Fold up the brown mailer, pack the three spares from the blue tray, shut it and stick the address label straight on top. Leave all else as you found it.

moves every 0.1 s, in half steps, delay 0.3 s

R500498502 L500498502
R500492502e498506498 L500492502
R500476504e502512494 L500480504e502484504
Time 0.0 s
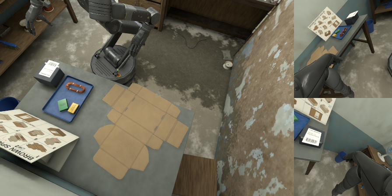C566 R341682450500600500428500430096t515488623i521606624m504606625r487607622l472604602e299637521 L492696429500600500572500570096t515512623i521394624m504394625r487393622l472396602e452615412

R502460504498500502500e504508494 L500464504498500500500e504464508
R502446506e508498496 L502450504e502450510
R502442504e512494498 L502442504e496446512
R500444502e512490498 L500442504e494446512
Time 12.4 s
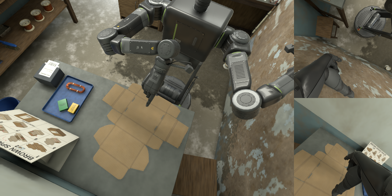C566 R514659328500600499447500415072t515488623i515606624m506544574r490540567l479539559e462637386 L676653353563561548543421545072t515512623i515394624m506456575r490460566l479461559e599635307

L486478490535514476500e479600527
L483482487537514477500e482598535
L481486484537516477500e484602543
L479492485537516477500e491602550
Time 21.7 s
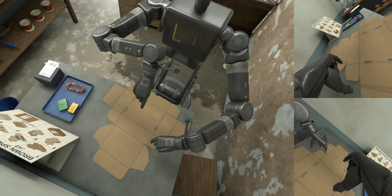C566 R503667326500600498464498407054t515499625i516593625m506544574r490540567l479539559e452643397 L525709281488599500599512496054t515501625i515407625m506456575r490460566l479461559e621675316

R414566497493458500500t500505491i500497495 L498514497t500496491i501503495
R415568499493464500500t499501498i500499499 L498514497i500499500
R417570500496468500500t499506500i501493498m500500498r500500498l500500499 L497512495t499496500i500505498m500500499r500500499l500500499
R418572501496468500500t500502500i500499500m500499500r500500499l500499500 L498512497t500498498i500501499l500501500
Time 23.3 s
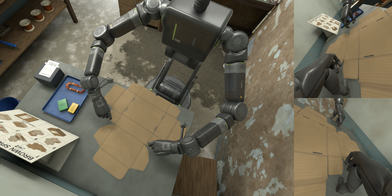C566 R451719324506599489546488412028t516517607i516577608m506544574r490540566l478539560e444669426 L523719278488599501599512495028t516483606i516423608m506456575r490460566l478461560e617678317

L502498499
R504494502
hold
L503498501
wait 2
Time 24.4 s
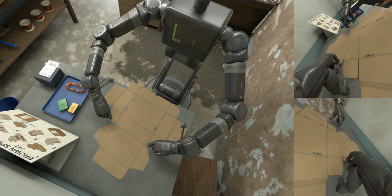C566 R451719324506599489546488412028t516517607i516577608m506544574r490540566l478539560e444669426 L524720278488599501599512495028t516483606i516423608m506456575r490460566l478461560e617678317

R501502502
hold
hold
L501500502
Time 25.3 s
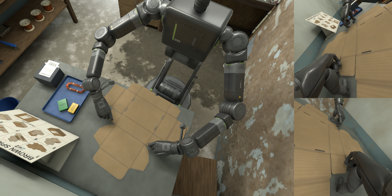C566 R451724325506599489546488412028t516517607i516577608m506544574r490540566l478539560e445671426 L524725278488599501599512495028t516483606i516423608m506456575r490460566l478461560e616680319

R501502502
R501500502
Lt501501500
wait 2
R507500496 L496504505
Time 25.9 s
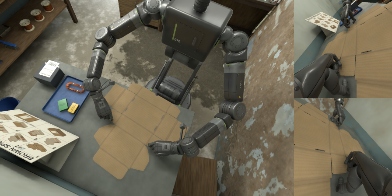C566 R451725324506599489546488412028t516517606i516577608m506544574r490540566l478539560e445672426 L524725278488599500599512495028t516483606i516423608m506456575r490460566l478461560e616680319

R512502493 L492504510
R512502493 L490504511
R511502495 L492504510
R510502496 L491504508
R510500496 L491504508
R508500497 Lt501500500
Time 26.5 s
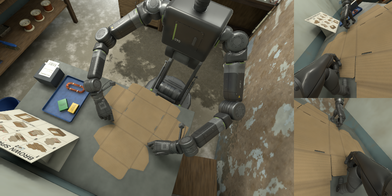C566 R453725323505599489546488412028t516517607i516577608m506544574r490540566l478539560e446672424 L523725279488599500599512495029t516483607i516423608m506456575r490460566l478461560e615680319

Rt501500500 Lt501500500
Lt501499500
Rt502501500
hold
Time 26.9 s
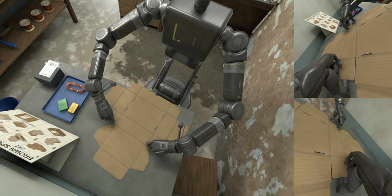C566 R454725323505599489546488412030t515516607i516577608m506544574r490540566l478539560e446672424 L522725279488599500599512495030t515485607i516423608m506456575r490460566l478461560e615680319

hold
R507500496t502502499 L494504506t502498499
R507498496 L492500505
R508494495 L492498505t502497499
R510488496496500498500t503503499 L493492507502500503500
R510484496 L493486507500500504500
R510478496496500498500 L493480507501498506500
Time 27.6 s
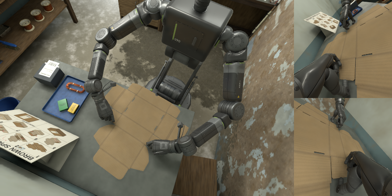C566 R454725322505599490546488412030t515516607i516577608m506544574r490540566l478539560e446672424 L521725279489599500599511495030t515485607i516423608m506456575r490460566l478461560e614680319

R509474492496500498500 L489474505501498506500t503496498
R510470486493500497500 L486470504500500507500
R511470484493500497500t504504498 L479468501500500507500
R513470480493500497500t504504497 L475468501501500506500t504496498
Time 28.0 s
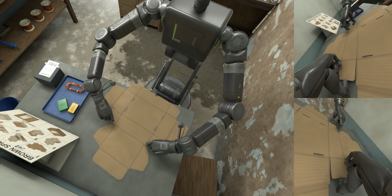C566 R453722322506599488546486412030t515516608i516577608m506544574r490540566l478539560e446671424 L521723279486599501599514496030t515485608i516423608m506456575r490460566l478461560e615680318

R516470476494500494500 L473470502503500508500t504496497
R518478479495500496500t503504498 L475478506
R515490486 L481492507500500504500
Rt498498501 L497494499t499502501
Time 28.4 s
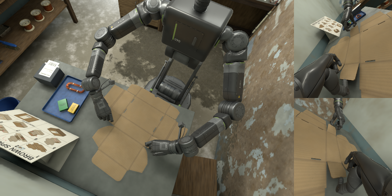C566 R454716319507598484546482413029t516517607i516577608m506544574r490540566l478539560e445670423 L518716278483599501598517495029t515483607i516423608m506456575r490460566l478461560e614679318

Lt497504502
Rt498497501
R502498503
Rt499499500 L501498502
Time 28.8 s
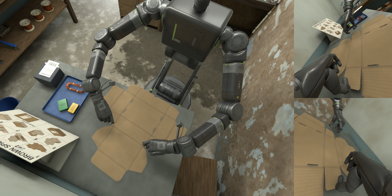C566 R455714316509598483545481413026t518519606i516577608m506544574r490540566l478539560e446670421 L515715278480598501598520495026t518481606i516423608m506456575r490460566l478461560e612678317

R494496506 L508494497
R484488512 L518488491
R477486528500496500500 L536486489499502498500
R477490547503490501500 L554490499501510497500
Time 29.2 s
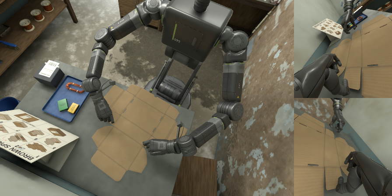C566 R455714317509598482545480413028t516517606i516577608m506544574r490540566l478539560e446670422 L516714278480598501598520495029t516483607i516423608m506456575r490460566l478461560e612678317

R479496569504486502500 L572496510500516496500
R480498585505480504500e481486557 L584498518500520496500
R482502596505478504500 L594502526499522494500
R488508602506476501500 L598508533499524494500
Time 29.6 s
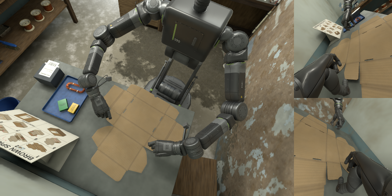C566 R451713324509598484549482415028t516517606i516577608m506544574r490540566l478539560e444669426 L524713277482598502598518491029t516483607i516423608m506456575r490460566l478461560e617677317

R497514601506476501500 L593516539501524494500
R502520591504474502500 L582520541501526494500
R504526571504480502500 L564526535500520496500
R503536547503490501500 L541534521501510497500e532500513
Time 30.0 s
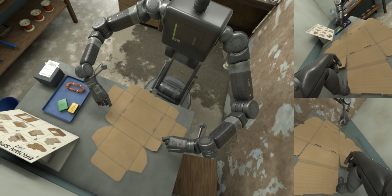C566 R448714344509599488562485423028t516517606i516577608m506544574r490540566l478539560e441667439 L543714283486599503596514476029t516483607i516423608m506456575r490460566l478461560e631677319

R501530525 L524532511
R501516509
L502504503
hold
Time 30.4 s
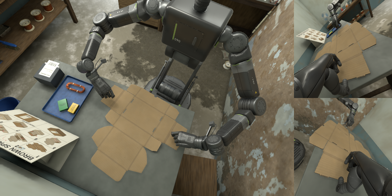C566 R448720357508599491571488430028t516517606i516577608m506544574r490540566l478539560e440667450 L555720289488599504593512465029t516483607i516423608m506456575r490460566l478461560e641677323

R501498502
R502500503 L500500500
R501510506 L499510503
R501518509 L498518504500502500500
R501518506 L499518506
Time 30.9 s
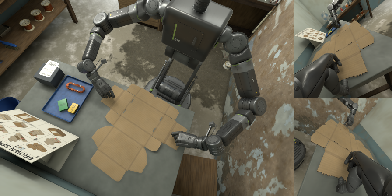C566 R448721357509599491571488430028t516517606i516577608m506544574r490540566l478539560e441667450 L555721289489599505593512465029t516483607i516423608m506456575r490460566l478461560e642677324

R504510502 L498510504
R506504499 L496504505
R510500496 L493502507
R510500494 L491502508
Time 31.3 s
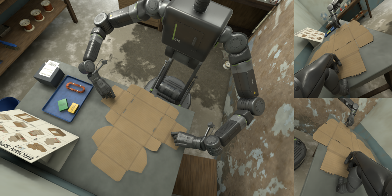C566 R448725358509599491571488430028t516517606i516577608m506544574r490540566l478539560e441668451 L555725289489599505593512465029t516483607i516423608m506456575r490460566l478461560e641678324

R510500494 L491504508
L494502506
R508498497 Lt500499499
R505496497 L496498505t500498499
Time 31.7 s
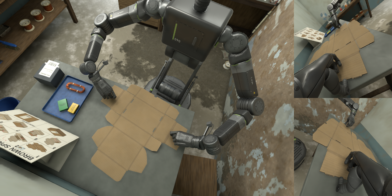C566 R450725357508599491571488430029t516517607i516577608m506544574r490540566l478539560e441669450 L553725290489599505593512465029t516484607i516423608m506456575r490460566l478461560e640679324

R505492497499500498500 L496494505t501498499
R506486499 L496488505500500504500
R506480499498500497500t501502499 L496482505t501497499
R508476497495500496500t501503499e495488503 L497478507501500506500t501497498
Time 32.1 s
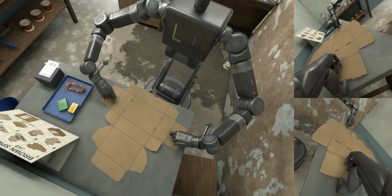C566 R450725357508599492571488430030t516515607i516577608m506544574r490540566l478539560e441669450 L553725291489599505593512465030t515484607i516423608m506456575r490460566l478461560e640679324

R510474496495500496500 L495472508503500505500
R513470494495500496500 L491468508503500505500
R516466492496500493500t501504498 L486466511503500508500t501497498
R521464489496500493500 L481464514503500508500
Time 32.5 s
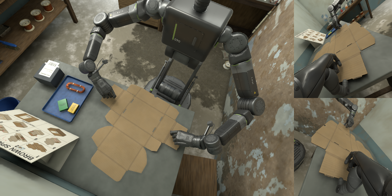C566 R450721357510599490570486430030t516515608i516577608m506544574r490540566l478539560e441668451 L553722291486599505592514465030t516484607i516423608m506456575r490460566l478461560e641678324

R526464489494500494500t501505498 L477464516504500507500
R533466484493500493500t501505498 L470464521505500508500t501497498
R535470481493500493500t501504498 L468470525504500510500
R528484485496500493500 L475484520503500508500
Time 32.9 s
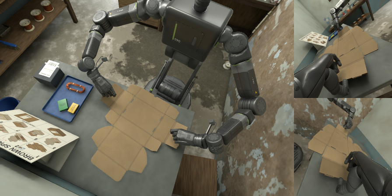C566 R452714356513598487570482431030t516516607i516577608m506544574r490540566l478539560e440666451 L551715292483598506592518465029t516484607i516423608m506456575r490460566l478461560e641677323

L486498511
hold
Rt502499500 Lt500501500
Rt502498501
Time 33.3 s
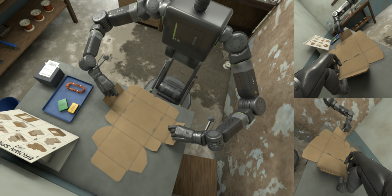C566 R456708353516597483569477431025t516520605i516577608m506544574r490540566l478539560e440665451 L547709295478597508591523465026t516481606i516423608m506456575r490460566l478461560e640677323

R499502503t502497501 L503502501t500502501
R487492510500500500500 L512492493502500499500
R493478511501500502500t501498501 L512478493501502497500t501502500
R515462509502500503500t499499500 L496460500498506497500t500501500
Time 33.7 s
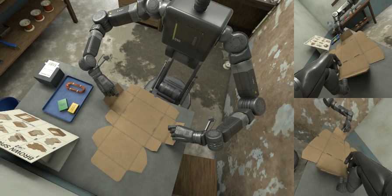C566 R456708353516597483569477431026t516519606i516577608m506544574r490540566l478539560e440665451 L547708295478597508591523465027t516481606i516423608m506456575r490460566l478461560e640677323

R539468509505510504500 L477458512497512495500
R544482510504524502500 L464464513495518492500
R546492514503536501500 L455470514493522488500
R552496515503540501500 L448472516492524486500
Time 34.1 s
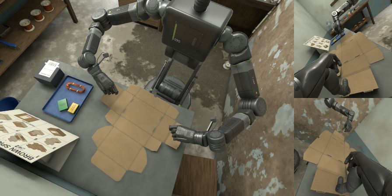C566 R457704355515598485569479431028t517517607i516577608m506544574r490540566l478539560e439663453 L547704294480598508590521463028t517483606i516423608m506456575r490460566l478461560e640675321

R556498517503540501500 L444470516492524486500
R558498518501540502500 L441470515493524488500e420470474
R561498519501540502500 L440472516493524488500
R560498517502540499500 L442472517491524489500
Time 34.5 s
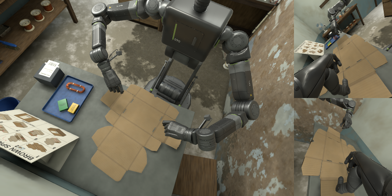C566 R467703357509598484550482415028t517517606i516577608m506544574r490540566l478539560e439659460 L537698297490599506585512448028t516483606i516423608m506456575r490460566l478461560e628672316

R547498511500532500500 L456478513492520491500
R525498506 L479486508
hold
hold
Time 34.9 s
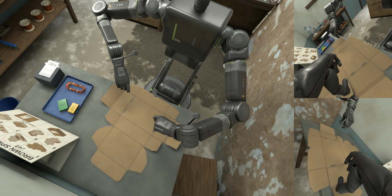C566 R479703360505598483525483405028t517517606i516577608m506544574r490540566l478539560e439659463 L525692300499600501575502434028t516483606i516423608m506456575r490460566l478461560e611666311

hold
hold
hold
Lt500502504i499497506
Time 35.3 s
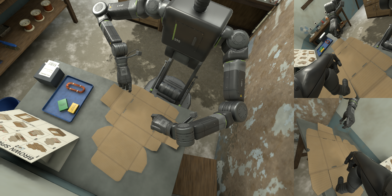C566 R480703361503598483521482404028t517517606i516577608m506544574r490540566l478539560e440660463 L524692300500600500573500432028t516483606i516423608m506456575r490460566l478461560e606665311

R503496501500502500500 Lt503509512i498488514
L503498501t500519516i499478515
R503498501500500500500 Lt498524512i500477508
Lt498519505i501486502
Lt500511500i501494500
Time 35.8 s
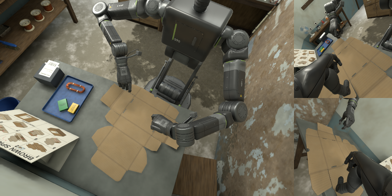C566 R480703361503598483521483404028t517517606i516577608m506544574r490540566l478539560e440660463 L524692300500600500573500432039t518489615i514414619m506456575r490460566l478461560e607665311

Lt500504499
hold
R507498500 L499500503t499498501i500503501
R532506494500504500500 L488508507t499492501i500508502
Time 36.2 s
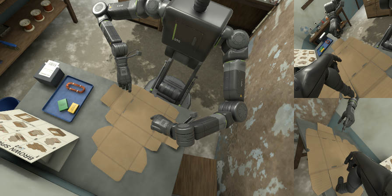C566 R480703361504598483521483404028t517517606i516577608m506544574r490540566l478539560e440660463 L524692300500600500573500432072t516511623i515394624m506456575r490460566l478461560e607665311

R562514490503510501500 L473518514t499491501i500512501
R585520485503514501500 L461526520t500489501i500509500
R596520480503516501500e526576418 L453532522t500497502i500499500m500500499
R601522480503516501500 L450542526t500486502i500510501m500500497r500500498l501500498
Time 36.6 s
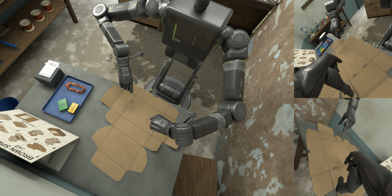C566 R484704360503599483519483403028t517517606i516577608m506544574r490540566l478539560e440662461 L522693301500600500573500432064t515508624i515402626m506456575r490460566l478461560e606665311

R602522482503516501500 L452552525t500502499i500502499m500500499r500500501l501500500
R603524481503516501500 L467564518t500500498i500499499m500500501r500500501
R602524479504514502500 L483566511t500506498i500495499l500500501
R599526478504514502500 L494562506t500499500i500503500
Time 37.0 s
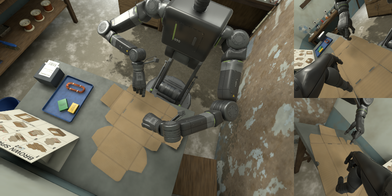C566 R503709356502599485508485401028t517517606i516577608m506544574r490540566l478539560e445677446 L512701305500600500573500432047t515495627i515411627m506456573r490460565l479461559e598668313

R592530478503512501500e578552425 L498552504t500486501i501518500m500500498r500500498l500500498
R575536477500508500500e564536448 L499542503t500499500i500499500m499500500r500499500l501500500
R553540476 L499534503i500494499m500500501r500500501l501500500
R530540484 L498530504m500500501r500500501l500500501
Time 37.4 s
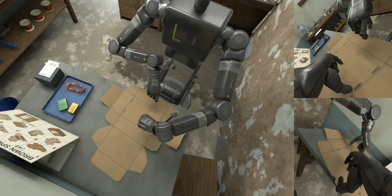C566 R524714351500599488497488401028t517517606i516577608m506544574r490540566l478539560e461693427 L508714307500600500573500432050t515499625i515411626m506456574r490460566l479461560e594673317

R515538493 L499526503
R504524500 L501520502
Li499497500
hold
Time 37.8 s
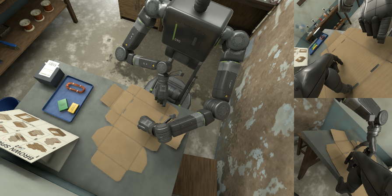C566 R533723347499599488495488401028t517517606i516577608m506544574r490540566l478539560e471699420 L508720308499600500573501432050t516498625i516410625m506456574r490460566l479461560e594676318

Li499496500
Lt499499500i499495500
hold
Li499494500
R496500498
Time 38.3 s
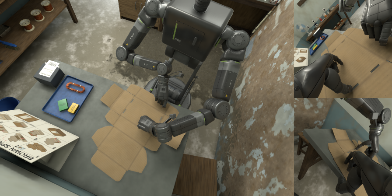C566 R534725347499599487495487401028t517517606i516577608m506544574r490540566l478539560e472700421 L508720308499600500573501432050t515499625i515411625m506456574r490460566l479461560e594676319

R493500497
Li499494499
Li499493499
hold
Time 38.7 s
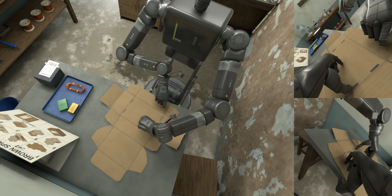C566 R534725347499599487495487401028t517517606i516577608m506544574r490540566l478539560e472700421 L508720308499600500573501432050t515498624i515410626m506456574r490460566l479461560e594677319

Lt499500500i500494499
L502524499t500496500i501502500
L503528501t500490501i501509501m500500498r500500498l500500498
L503532501t500484500i501515501m500500497r500500497l501500497
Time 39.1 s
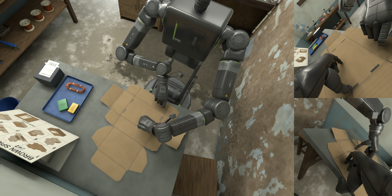C566 R533725347499599487495487401028t517517606i516577608m506544574r490540566l478539560e471700421 L508721308499600500573501432053t515499624i514406625m506456574r490460566l479461560e594676319

L503534501t500487501i501513501m500500497r500500497
R499500498 Lt500488501i501511501m500500497r500500497l501499497
Lt500489501i501509501m500500497r500500497
Lt500490501i501508501m500500497r500500497l500500498
Lm500500497r500500497l500500498
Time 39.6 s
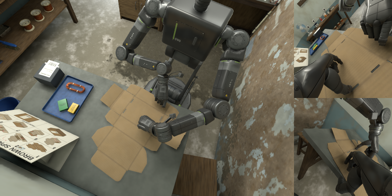C566 R533725347499599487495487401028t517517606i516577608m506544574r490540566l478539560e471700421 L508721308498600500573501432053t515500624i515407625m506456571r490460563l479461557e594677319

Lm500500497l500500498
R497500495 Lm500500497r500499498l500499498
R493502488 L504536500
R486504481 L504538500
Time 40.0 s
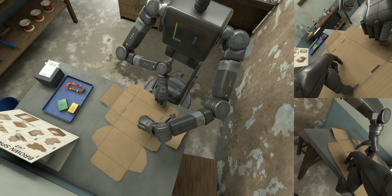C566 R533725347499599487495487401028t517517606i516577608m506544574r490540566l478539560e471700421 L508721308498600500574501432053t516500624i515407625m506456567r490460560l479460554e594677319

R484502477 Lm500499499r499499499l500499499
R484500477
R487500480t499500500
Lt500489501m500500499r500499499
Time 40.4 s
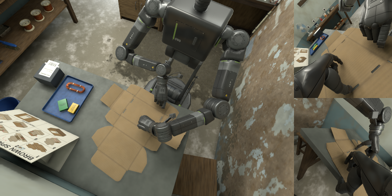C566 R532725345499599487495487401028t517517606i516577608m506544574r490540566l478539560e471700421 L508721308498600500574501432054t516500624i515408625m506456565r490459558l479459553e594677319

R493502488t496504499 Li501508501
Lr500499499
Rt495506498 Lt500488501i501509501
Ll500500499
